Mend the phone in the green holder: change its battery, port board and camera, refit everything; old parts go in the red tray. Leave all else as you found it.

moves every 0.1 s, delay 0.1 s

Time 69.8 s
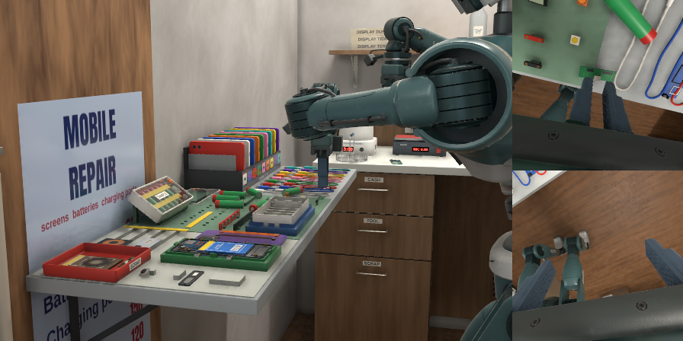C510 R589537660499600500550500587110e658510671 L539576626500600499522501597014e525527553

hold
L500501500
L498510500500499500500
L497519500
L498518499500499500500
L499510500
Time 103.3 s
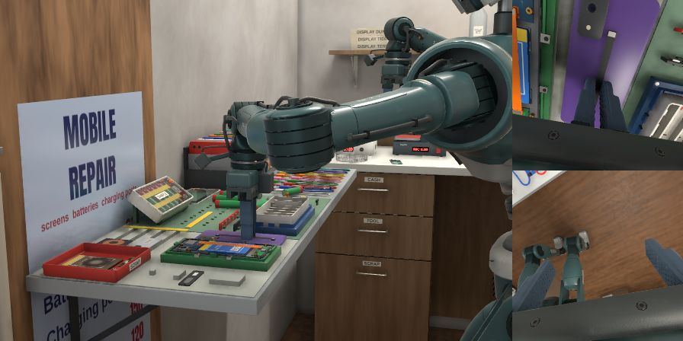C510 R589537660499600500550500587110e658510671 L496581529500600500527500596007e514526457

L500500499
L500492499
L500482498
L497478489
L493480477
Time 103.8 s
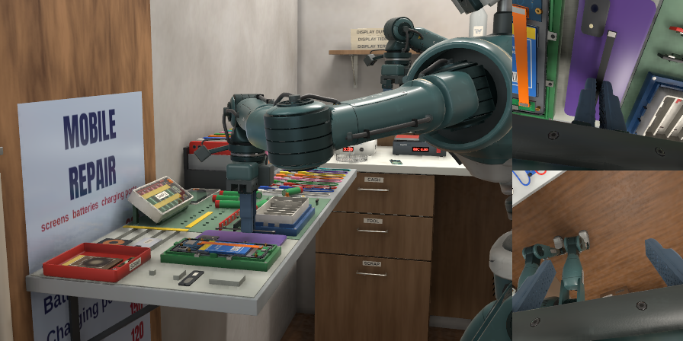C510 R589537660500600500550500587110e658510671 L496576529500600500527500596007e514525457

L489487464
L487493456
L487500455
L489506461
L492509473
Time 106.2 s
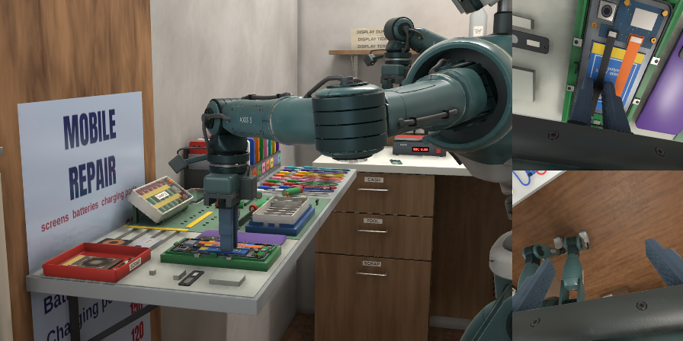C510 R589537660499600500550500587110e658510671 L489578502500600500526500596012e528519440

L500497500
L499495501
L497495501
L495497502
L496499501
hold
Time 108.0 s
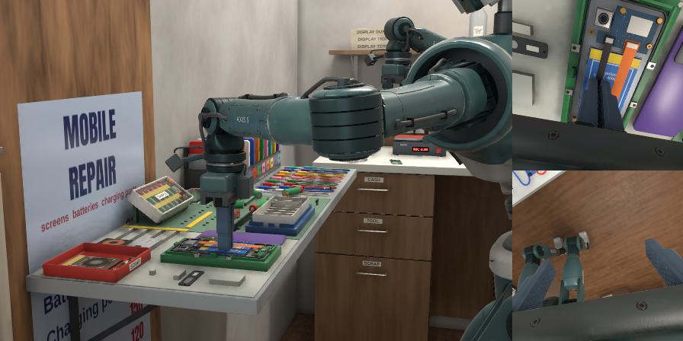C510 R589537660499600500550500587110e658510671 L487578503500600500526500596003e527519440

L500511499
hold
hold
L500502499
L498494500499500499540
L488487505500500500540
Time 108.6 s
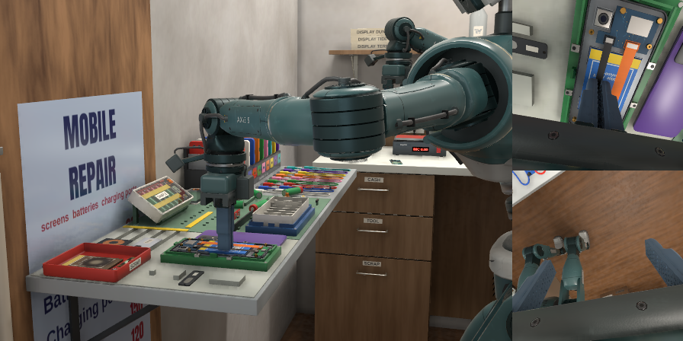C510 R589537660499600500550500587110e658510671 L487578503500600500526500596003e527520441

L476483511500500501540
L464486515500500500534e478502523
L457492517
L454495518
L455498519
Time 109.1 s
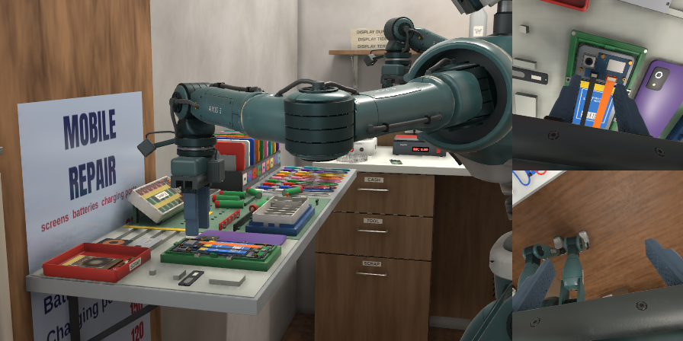C510 R589537660499600500550500587110e658510671 L473571509500600500526500596044e518521450

L454500519
L455503519
L458506517
L463508515
L473509511
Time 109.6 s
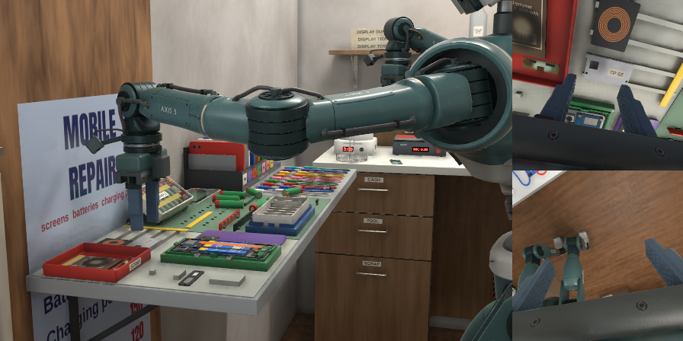C510 R589537660499600500550500587110e658510671 L449572518501600500526500596051e507523472

L484509506499500501500
L493507502
hold
hold
hold
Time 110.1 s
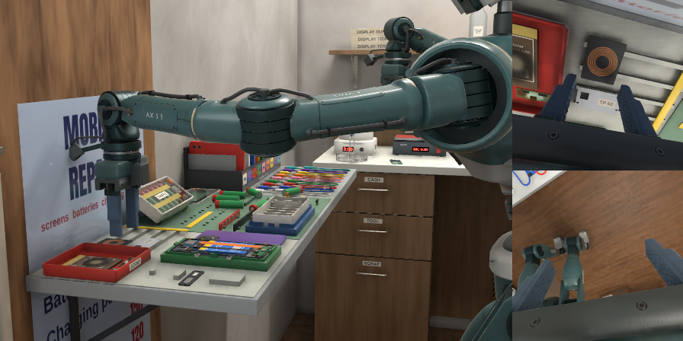C510 R589537660499600500550500587110e658510671 L441575521500600499526501596051e504524482

L500510500
L500519500500501500500
L500518500
L500509500
L500503501
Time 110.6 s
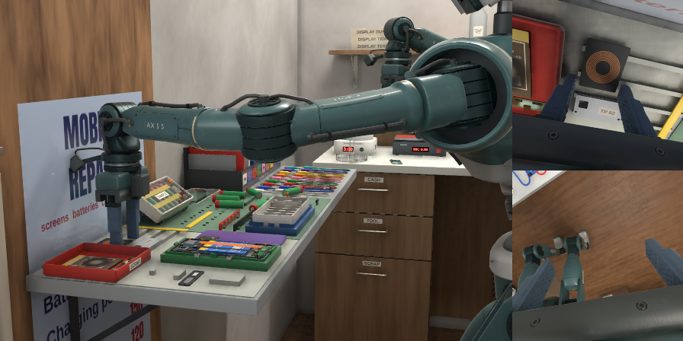C510 R589537660500600500550500587110e658510671 L441581521500600499527501596051e504526482

hold
hold
L500503500500500500482
hold
hold
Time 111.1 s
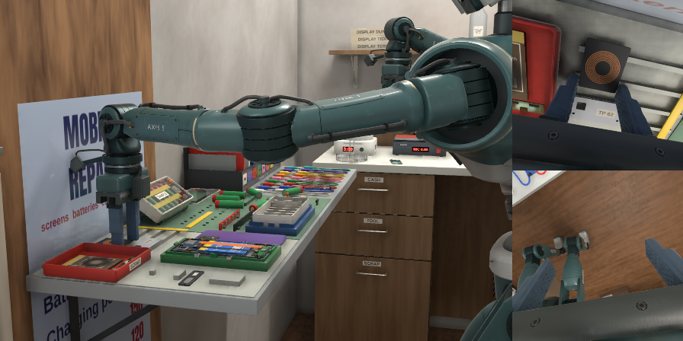C510 R589537660499600500550500587110e658510671 L441581522500600500527500596045e504527482

hold
L500496499
L500485499e499491499
L507477498e501487489
L520477493
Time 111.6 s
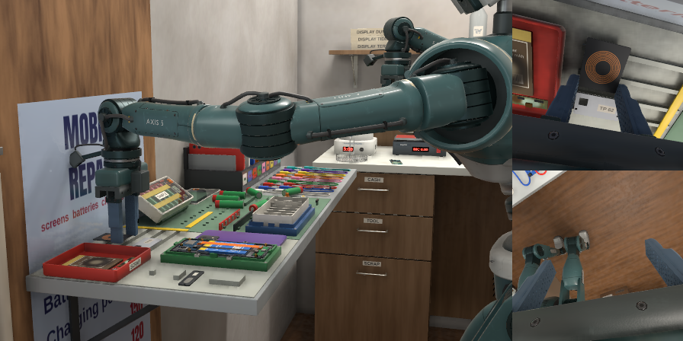C510 R589537660500600500550500587110e658510671 L441577522500600500527500596045e504525482

L533483488
L543488485
L550493483
L553497482
L553499483
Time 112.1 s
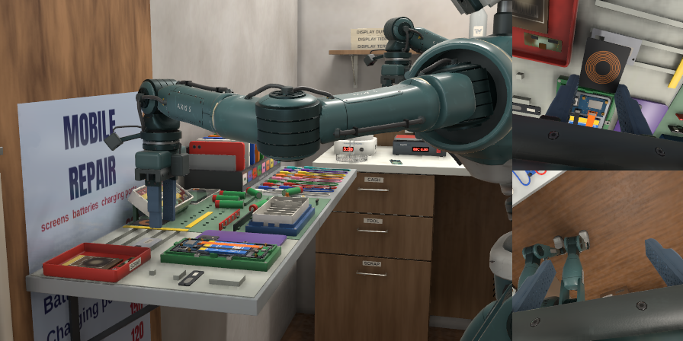C510 R589537660499600500550500587110e658510671 L462570514499600499527501596045e511523462

L553502483
L550504483501499499500
L546506484
L538508487
L526510492
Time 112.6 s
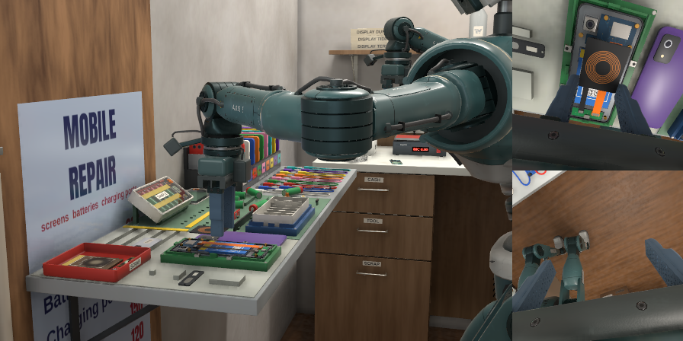C510 R589537660499600500550500587110e658510671 L488572506499600500526501596045e525520443

L513508496
L504504498
L501501499
hold
hold
L500504500500499500500
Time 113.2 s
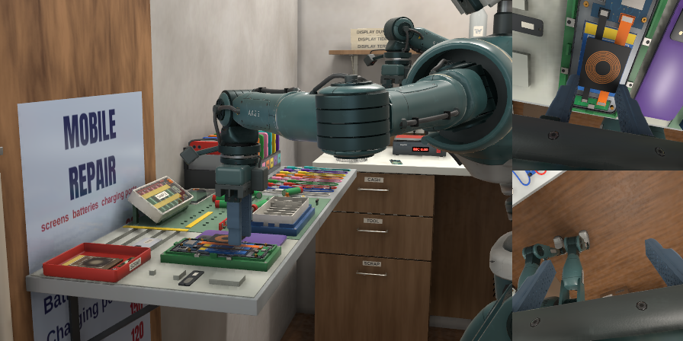C510 R589537660499600500550500587110e658510671 L493575504500600500526500596045e529519439

L501508500
L501509500500499500500
L500506500
L500503500
hold
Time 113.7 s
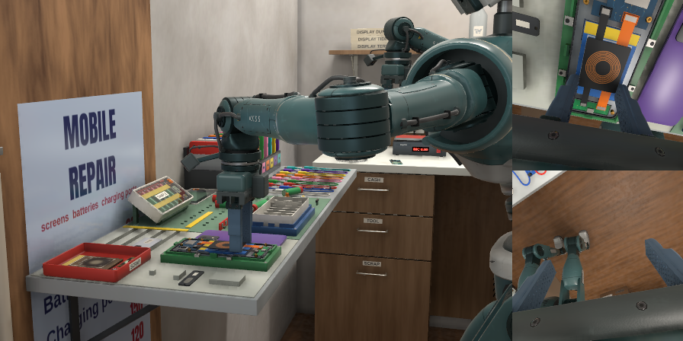C510 R589537660499600500550500587110e658510671 L494577504500600500525500597045e529519439

hold
L500501500500500500510
L500500500499500500506
hold
L500499500
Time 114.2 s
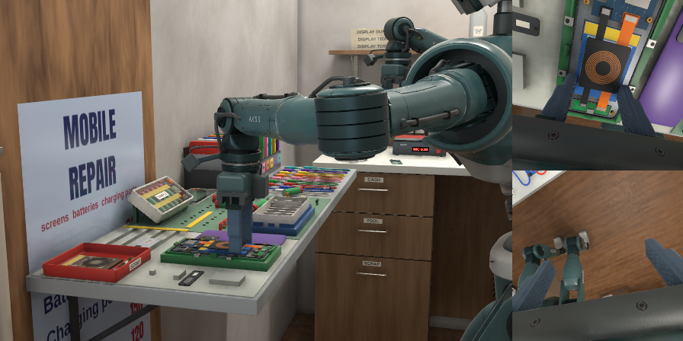C510 R589537660500600500550500587110e658510671 L494578504500600499525501597051e529519439

hold
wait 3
L500497500
L498495500
L488495503501501500500
L479497506
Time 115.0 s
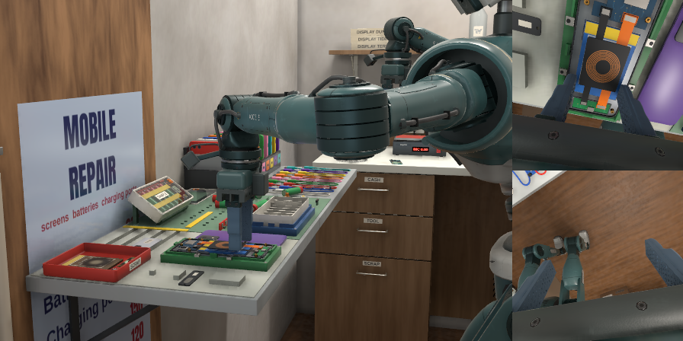C510 R589537660499600500550500587110e658510671 L493576504500600499525501597051e529519439

L484499505500501500500
L494500502
hold
L500500500500500500471
hold
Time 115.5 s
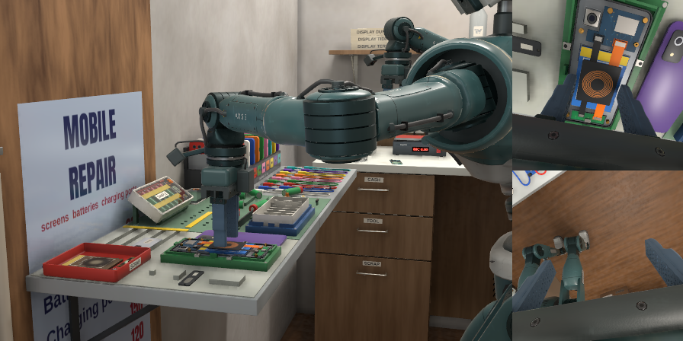C510 R589537660499600500550500587110e658510671 L487575506500600499526501596051e526520442

hold
hold
hold
hold
L500501500
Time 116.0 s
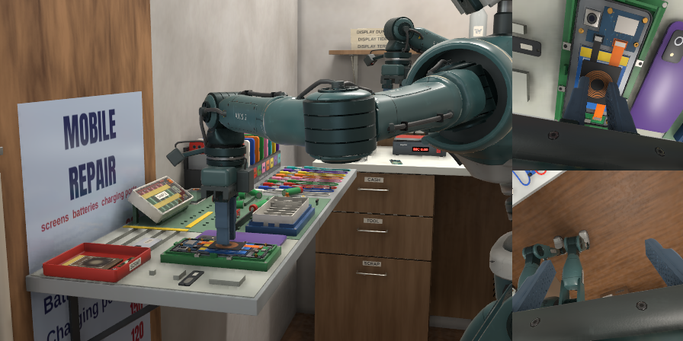C510 R589537660499600500550500587110e658510671 L487576506500600500526501596022e526520442

L500503500
L500505499
L500508500
L500509500
L500511500
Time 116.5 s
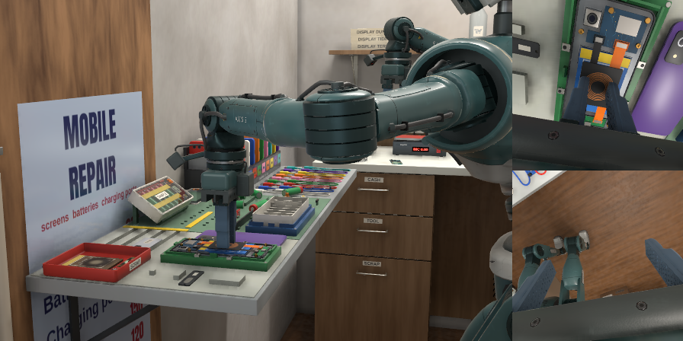C510 R589537660499600500550500587110e658510671 L487577506500600500526501596022e526521442

L500514500
L500514500
hold
hold
L500505500e499496500
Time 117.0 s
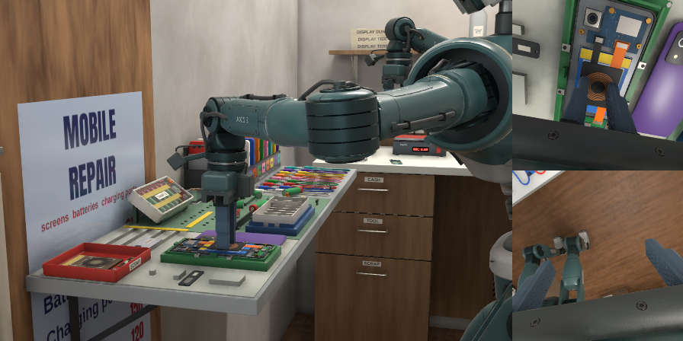C510 R589537660499600500550500587110e658510671 L487577506499600500526500597022e526521442

L499496499500500499540e500495500
L495487490500500500540
L490482478500500500540
L484486467500500500537
L479494461
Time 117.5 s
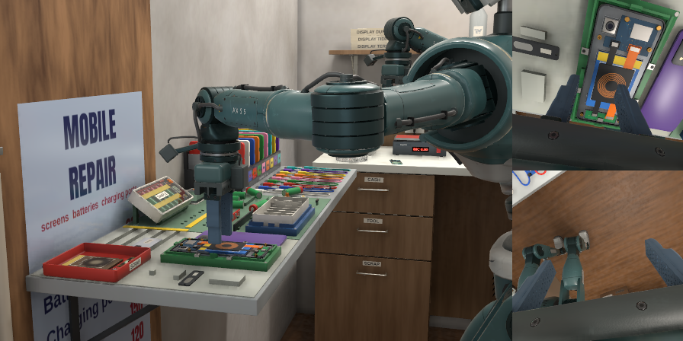C510 R589537660499600500550500587110e658510671 L485572499500600500526500596048e528518440

L479501460
L482505465
L488509475
L493510486
L497507494
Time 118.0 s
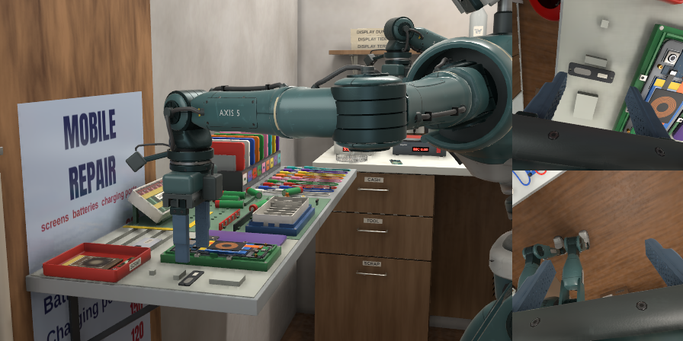C510 R589537660499600500550500587110e658510671 L476574482500600500526500596072e533516436

hold
hold
hold
hold
L500507500
L500514499
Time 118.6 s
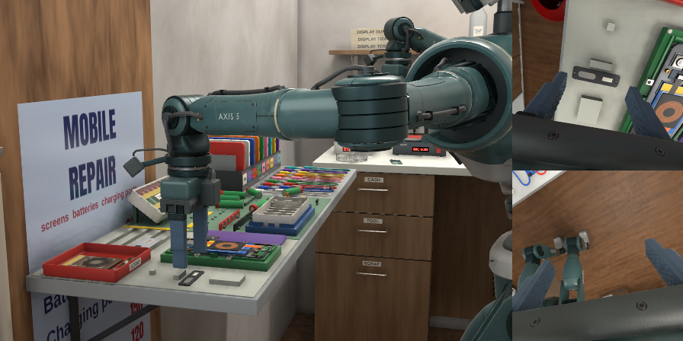C510 R589537660499600500550500587110e658510671 L475575481500600500526500596072e534516435

L500517499
L500515499
L501512499
L500507500
L500503500
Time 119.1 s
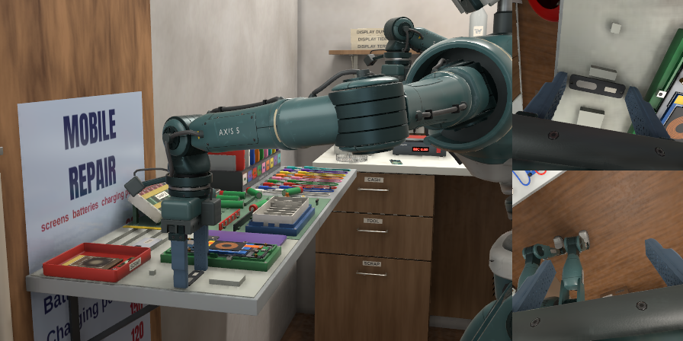C510 R589537660499600500550500587110e658510671 L475583481500600500526500597072e533517436

hold
L500502500499500500500
hold
hold
L500502500500500500482
hold
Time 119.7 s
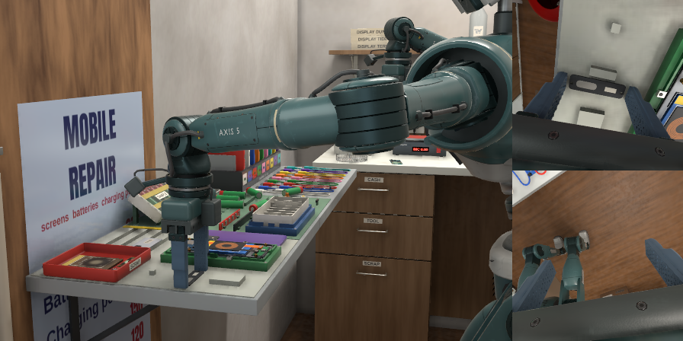C510 R589537660499600500550500587110e658510671 L475583481500600500526500596072e533517436

hold
hold
L499501500
L499495499
L499487499
L500482500
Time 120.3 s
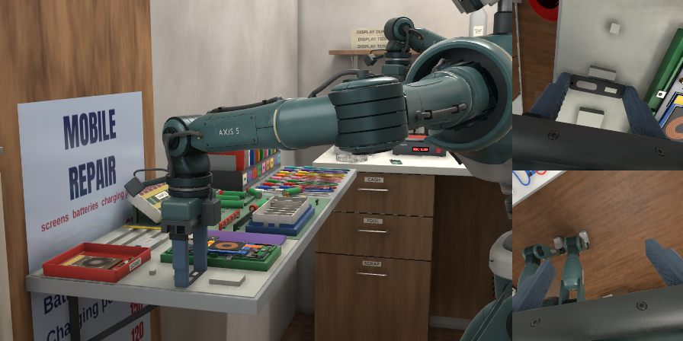C510 R589537660499600500550500587110e658510671 L475582481500600500526500596065e533517436

L502482502
L508482507
L516481513
L525484520
L531491525
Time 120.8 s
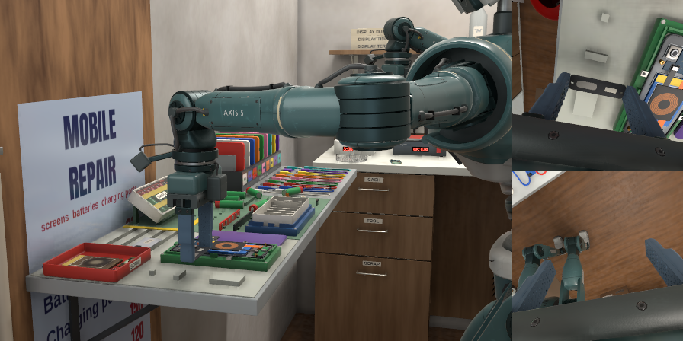C510 R589537660500600500550500587110e658510671 L479573484500600500526500596065e535515435

L534497527
L534500527
L532504525
L528508522
L520510516
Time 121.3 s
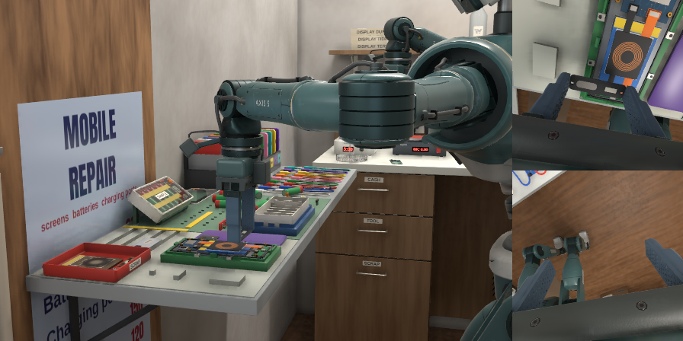C510 R589537660499600500550500587110e658510671 L496571497500600499526501596065e535515434

L512510509
L505506504
L501502501
hold
hold
L500504499
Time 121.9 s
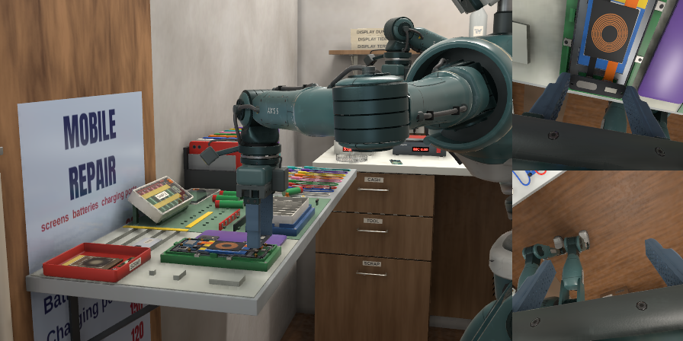C510 R589537660499600500550500587110e658510671 L502574502500600499526501596065e534516435

L500508499
L500508500
L500507500
L500507500
L500508500
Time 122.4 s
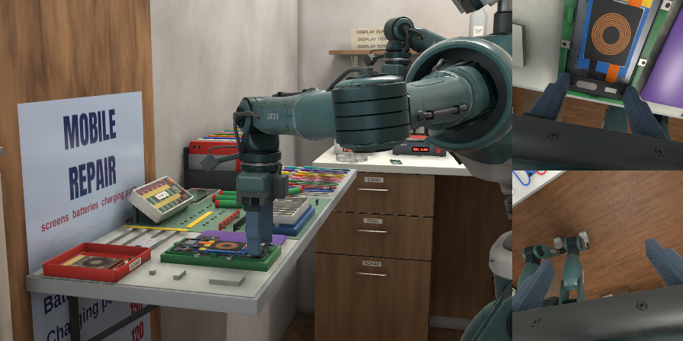C510 R589537660499600500550500587110e658510671 L502577502500600499526501596065e534516435

L500512500
L500514500
hold
L500515500
hold
hold
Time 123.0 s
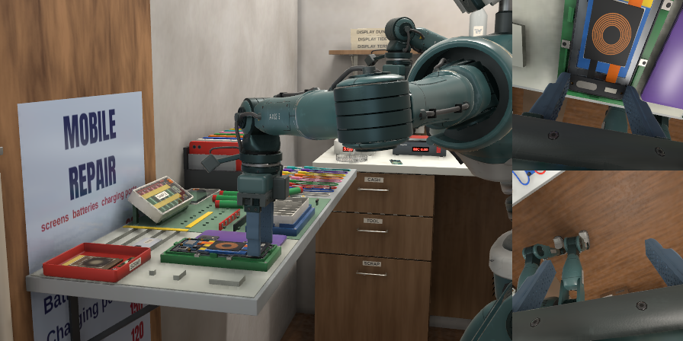C510 R589537660499600500550500587110e658510671 L502578502499600499526501597065e534516435

L500507500
L500500500
L500499500
hold
L500499500
hold
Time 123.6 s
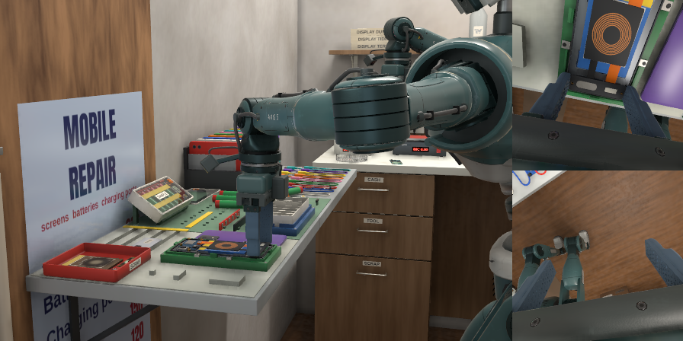C510 R589537660500600500550500587110e658510671 L502578502500600499526501596065e534516435

L500499500500500500510
L500499500500500500505
hold
hold
L500499500
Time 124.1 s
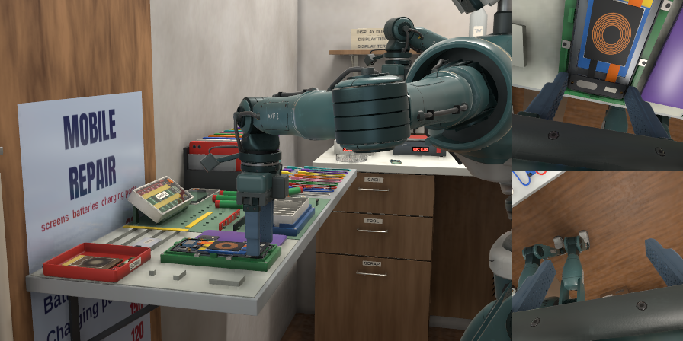C510 R589537660499600500550500587110e658510671 L502577502500600499526501596070e534516435

L500496500
L498493501
L486489506
L472487511500500500503
L460489516500500500503e474507521
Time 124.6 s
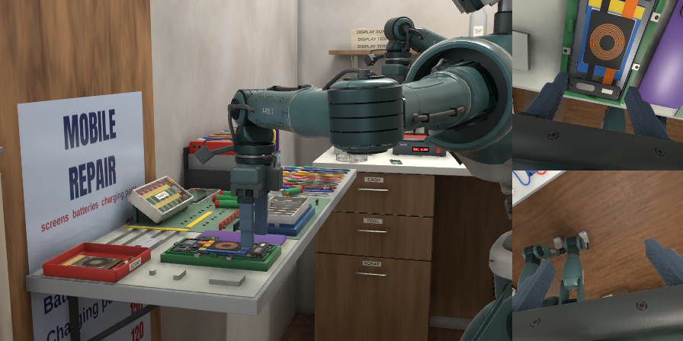C510 R589537660499600500550500587110e658510671 L498573503500600499526501596070e532517436

L452493519500500500503
L450496520
L450499520
L449501519
L449503519
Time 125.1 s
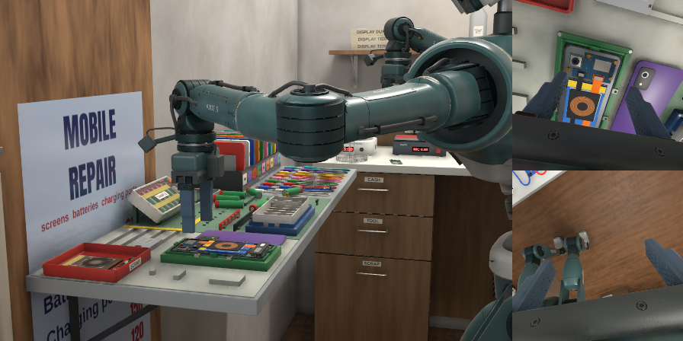C510 R589537660499600500550500587110e658510671 L472571513501600500526500596073e517521452

L453506518
L459509516
L470511511
L482510506
L492507502
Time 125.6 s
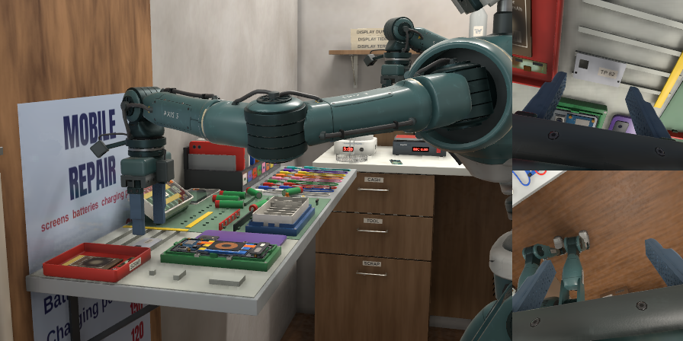C510 R589537660499600500550500587110e658510671 L451574521501600500526500596073e507524471

hold
hold
hold
L500509500
L500517500
L500516500e500501500
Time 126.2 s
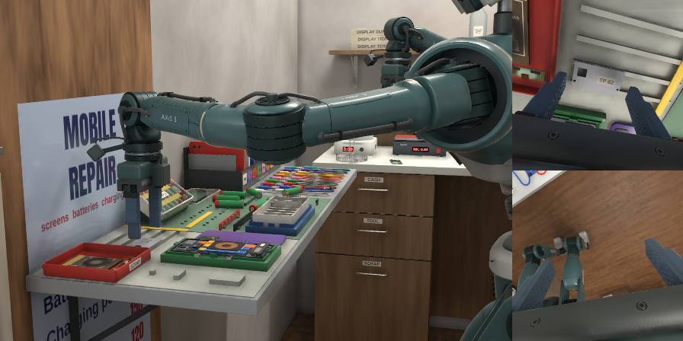C510 R589537660499600500550500587110e658510671 L450576521500600500526500596073e507526473

L500509500e499500501
hold
L500501500
hold
hold
L500500500500500500481
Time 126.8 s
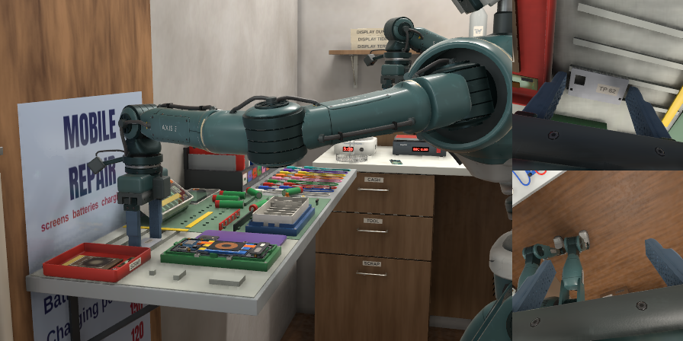C510 R589537660499600500550500587110e658510671 L450581521500600500526500596073e507527473

hold
hold
hold
L500499500
L500490500
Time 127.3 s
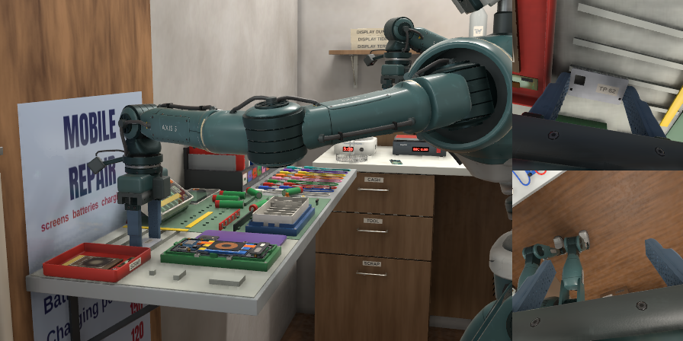C510 R589537660499600500550500587110e658510671 L450581521500600500526500596065e507527473

L501480500
L509477495
L518480490
L528487485
L535494482
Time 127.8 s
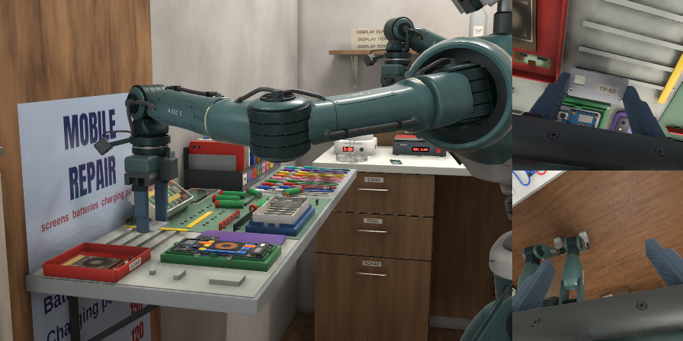C510 R589537660499600500550500587110e658510671 L455572519499600500526500596065e508524468

L535500481
L531505483
L522508488
L513509493
L506506497
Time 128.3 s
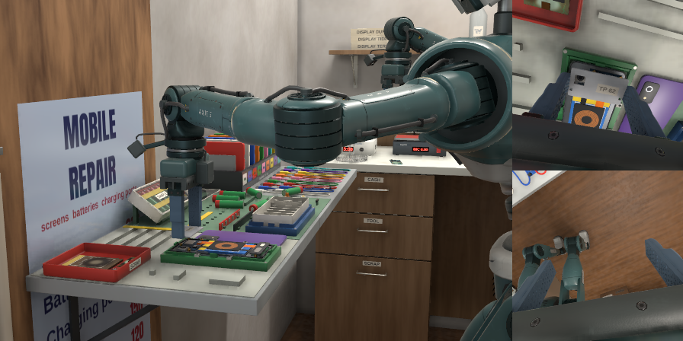C510 R589537660499600500550500587110e658510671 L471573510500600500526501596065e517523453

hold
hold
hold
L499505501
L499509501
L500509500
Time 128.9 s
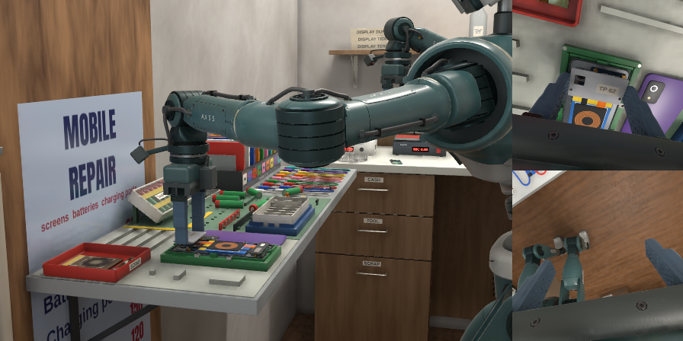C510 R589537660499600500550500587110e658510671 L472576510500600499526501596065e517523452

L500507500
L500506500
L500509500
L500513500
L500516500
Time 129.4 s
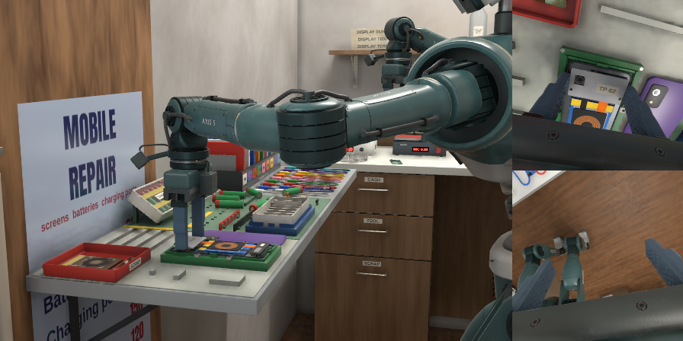C510 R589537660499600500550500587110e658510671 L472577510499600500526500597065e518524452

hold
L500515500
hold
hold
L500507500e501497498
L500500500
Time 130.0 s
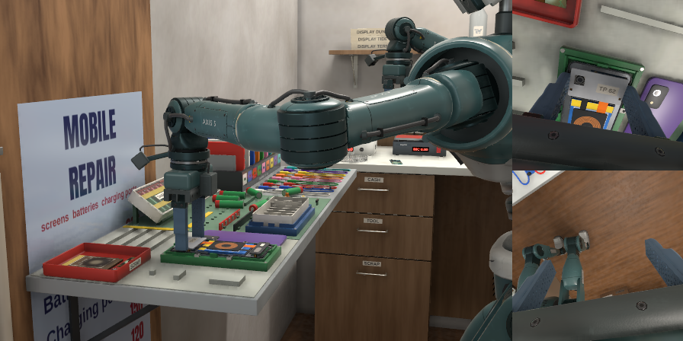C510 R589537660499600500550500587110e658510671 L472578510499600500526501597065e518524452

L500499500
hold
hold
hold
L500499500500500500510
L500499500500500500505
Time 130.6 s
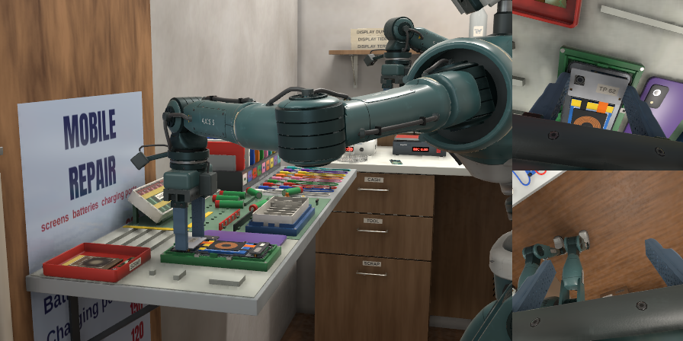C510 R589537660499600500550500587110e658510671 L472578510500600500526501596065e518523452

L500499500
L500496500
L502492502500501500511
L510488509
L519485519
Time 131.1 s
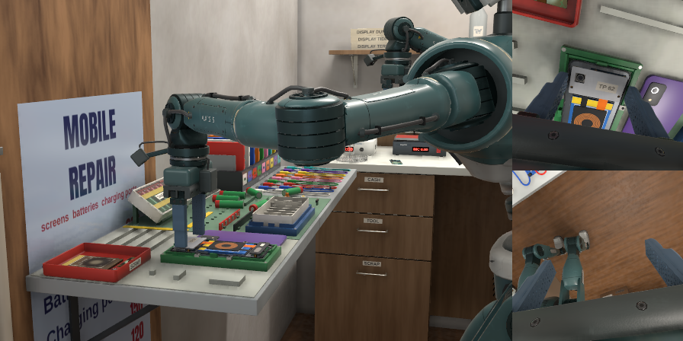C510 R589537660499600500550500587110e658510671 L472576510500600500527500596074e517522452

L528489529
L533496533
L534503532
L530507529
L520510520
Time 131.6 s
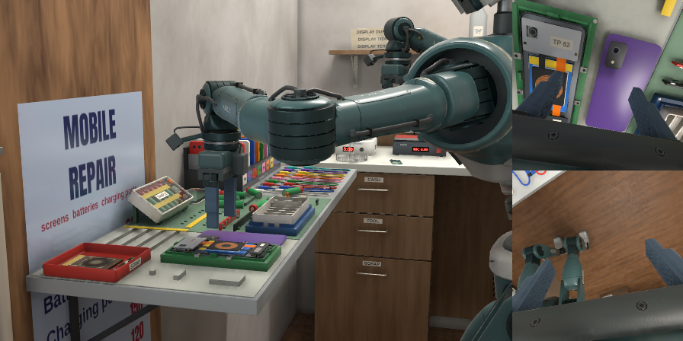C510 R589537660500600500550500587110e658510671 L486572524499600499527501596081e514523456

L511511512
L505508505
hold
hold
hold
